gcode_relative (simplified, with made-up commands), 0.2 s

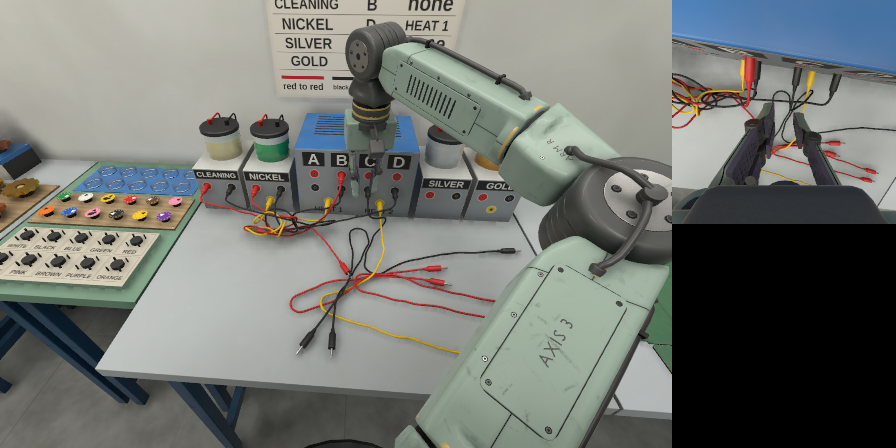R 769 -20 943, 8 1 -100, 14 -99 0, 24. Base. Camera 239 5 1301, 75 5 -66, 6 -100 0

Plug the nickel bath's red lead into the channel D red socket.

G91 G1 X-19.3 Y36.5 Z-2.5 A-0.5 B1.8 C6.1 S47.9
M100 (base) -0.3 0.0 0.0
